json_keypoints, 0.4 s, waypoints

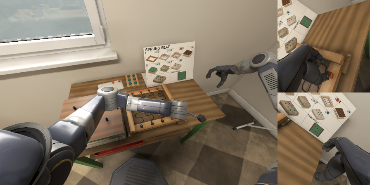R 652 -353 173, 0 0 -100, 90 43 0, 72, tips 15 3 125, 23 90 126, 6 91 126, -10 40 66, -21 39 60. L 441 -143 54, -1 -1 -100, -97 26 0, 13, tips 14 -27 123, 15 -68 126, 6 -44 74, -10 -40 66, -21 -39 60. Base. Head 11 50. Camera 104 15 611, 63 13 -76, 19 -98 0
{"right": {"points": [651.7, -353.2, 293.1, 610.2, -373.3, 173.1, 693.3, -333.6, 173.0], "thumb": [15.0, 3.1, 124.6], "index": [23.5, 89.8, 125.7], "middle": [6.0, 90.7, 125.7], "ring": [-10.2, 40.2, 65.9], "little": [-21.3, 39.1, 59.5]}, "left": {"points": [442.2, -141.6, 174.4, 425.2, -138.8, 54.4, 457.5, -147.4, 54.3], "thumb": [14.1, -27.3, 123.3], "index": [15.4, -67.9, 125.6], "middle": [6.4, -43.5, 74.3], "ring": [-9.9, -40.0, 65.7], "little": [-21.4, -38.6, 59.5]}, "base": [0.0, 0.0, 0.000], "head": [0.196, 0.870]}

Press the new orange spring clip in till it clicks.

{"right": {"points": [655.6, -354.6, 290.4, 613.4, -374.7, 170.6, 697.0, -334.7, 170.2], "thumb": [15.1, 2.8, 124.6], "index": [23.4, 89.4, 125.7], "middle": [6.0, 90.9, 125.8], "ring": [-10.3, 40.4, 65.3], "little": [-20.9, 39.1, 59.5]}, "left": {"points": [442.1, -140.9, 175.6, 424.9, -136.2, 55.6, 459.1, -145.1, 55.6], "thumb": [15.7, -24.6, 126.0], "index": [15.7, -67.6, 125.5], "middle": [6.3, -42.8, 73.9], "ring": [-9.9, -40.1, 65.2], "little": [-20.7, -39.2, 59.7]}, "base": [0.1, -0.1, 0.000]}
